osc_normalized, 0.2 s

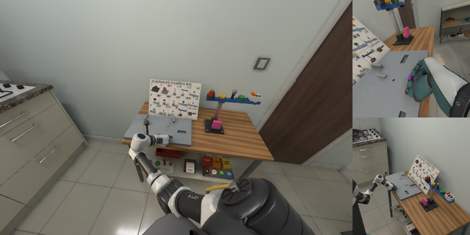R 531 -380 37, 51 -57 -65, -74 -67 1, 6, tips 18 31 107, 18 60 108, 7 44 65, -10 42 58, -21 41 53. Base. Head -41 36. Camera 95 -60 645, 56 -53 -63, -66 -75 5

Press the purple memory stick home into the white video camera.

[0.000, 0.000, 0.000, 0.000, 0.000, 0.000, 0.91, 0.005, -0.007, 0.003, -0.006, 0.022, 0.014, 0.000, 0.000, 0.000, 0.000, 0.000, 0.000, 0.000, 0.000, 0.000, 0.000, 0.000, 0.000, 0.000, 0.000]
